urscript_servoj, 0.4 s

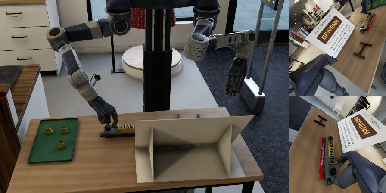R joints 81 77 -107 96 106 -50 -57, 421 -282 67, 0 0 -100, 48 88 0, 36, tips 15 22 124, 24 73 125, 6 73 125, -10 40 66, -21 39 60. L joints -17 86 100 129 -58 -114 -139, 318 300 163, 0 0 -100, -86 50 0, 96, tips 15 12 123, 21 -106 124, 4 -106 125, -13 -107 122, -28 -104 102. Torso joints 638. Base. Camera 1561 -200 927, -84 6 -54, 8 100 -1
servoj([1.4062, 1.3457, -1.8649, 1.6762, 1.8586, -0.8798, -0.9986]) # right
rq_move(159) # right
set_thumb([0.015, 0.022, 0.124]) # right
set_index([0.024, 0.073, 0.125]) # right
set_middle([0.006, 0.073, 0.125]) # right
set_ring([-0.010, 0.040, 0.066]) # right
set_little([-0.021, 0.039, 0.060]) # right
servoj([-0.2937, 1.5076, 1.7376, 2.2590, -1.0085, -1.9972, -2.4317]) # left
rq_move(0) # left
set_thumb([0.015, 0.012, 0.123]) # left
set_index([0.021, -0.106, 0.124]) # left
set_middle([0.004, -0.106, 0.125]) # left
set_ring([-0.013, -0.107, 0.122]) # left
set_little([-0.028, -0.104, 0.102]) # left
set_torso([0.638])
set_base([0.000, 0.000, 0.0000])

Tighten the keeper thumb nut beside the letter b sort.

servoj([1.4041, 1.3274, -1.8759, 1.6638, 1.8470, -0.8719, -1.0085]) # right
rq_move(154) # right
set_thumb([0.015, 0.021, 0.124]) # right
set_index([0.024, 0.074, 0.125]) # right
set_ring([-0.010, 0.040, 0.067]) # right
set_base([0.000, 0.000, -0.0003])
